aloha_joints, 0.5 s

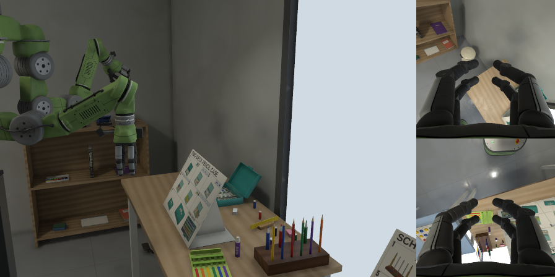R joints 2 -20 95 44 106 163 14, 481 -212 1110, 0 0 -100, 0 100 0, 25, tips 18 -21 147, 18 20 147, -18 20 147, -18 -20 147. L joints 55 -5 78 79 131 132 -118, 380 621 1321, 42 61 -67, 90 -35 25, 25, tips 18 21 147, 18 -20 147, -18 -20 147, -18 20 147. Torso joints 834. Base. Camera 633 -1357 1489, 9 97 -24, 100 -9 0
[0.953, -0.089, 1.368, 1.376, 2.292, 2.297, -2.063, 0.20, 0.018, 0.021, 0.147, 0.018, -0.020, 0.147, -0.018, -0.020, 0.147, -0.018, 0.020, 0.147, 0.040, -0.357, 1.650, 0.766, 1.853, 2.853, 0.243, 0.20, 0.018, -0.021, 0.147, 0.018, 0.020, 0.147, -0.018, 0.020, 0.147, -0.018, -0.020, 0.147, 0.834, 0.000, 0.000, 0.000]

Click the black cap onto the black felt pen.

[0.943, -0.086, 1.367, 1.372, 2.284, 2.295, -2.059, 0.20, 0.018, 0.021, 0.147, 0.018, -0.021, 0.147, -0.018, -0.021, 0.147, -0.018, 0.021, 0.147, 0.042, -0.340, 1.637, 0.758, 1.856, 2.851, 0.244, 0.20, 0.018, -0.021, 0.147, 0.018, 0.021, 0.147, -0.018, 0.021, 0.147, -0.018, -0.021, 0.147, 0.834, 0.022, -0.007, 0.012]
